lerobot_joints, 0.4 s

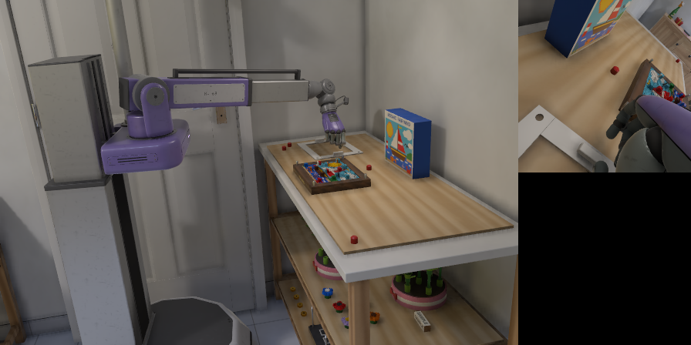R joints -30 82 230 -28 -92 110, 693 269 45, -2 12 -99, 19 -97 -12, 14, tips 17 25 104, 17 71 105, 6 36 87, -9 31 78, -19 32 71. Torso joints 653. Base. Camera 384 -1516 582, 0 95 -33, 100 -3 -8
{"j1.pos": -29.7, "j2.pos": 82.4, "j3.pos": 229.9, "j4.pos": -28.3, "j5.pos": -92.4, "j6.pos": 110.2, "grip.pos": 15, "thumb_x.pos": 16.7, "thumb_y.pos": 24.7, "thumb_z.pos": 103.8, "index_x.pos": 17.4, "index_y.pos": 70.7, "index_z.pos": 105.5, "middle_x.pos": 5.8, "middle_y.pos": 35.8, "middle_z.pos": 87.0, "ring_x.pos": -8.9, "ring_y.pos": 31.3, "ring_z.pos": 78.3, "little_x.pos": -18.8, "little_y.pos": 31.9, "little_z.pos": 70.6, "t1.pos": 653.2, "forward.pos": 0.0, "left.pos": 0.0, "turn_left.pos": 0.0}

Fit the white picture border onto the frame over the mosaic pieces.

{"j1.pos": -29.5, "j2.pos": 80.4, "j3.pos": 233.4, "j4.pos": -28.3, "j5.pos": -90.6, "j6.pos": 111.0, "grip.pos": 14, "thumb_x.pos": 16.8, "thumb_y.pos": 24.4, "thumb_z.pos": 104.2, "index_x.pos": 17.2, "index_y.pos": 70.3, "index_z.pos": 105.1, "middle_x.pos": 5.7, "middle_y.pos": 35.9, "middle_z.pos": 87.3, "ring_x.pos": -9.5, "ring_y.pos": 31.3, "ring_z.pos": 77.7, "little_x.pos": -18.3, "little_y.pos": 32.1, "little_z.pos": 71.1, "t1.pos": 653.2, "forward.pos": 0.0, "left.pos": 0.1, "turn_left.pos": 0.0}
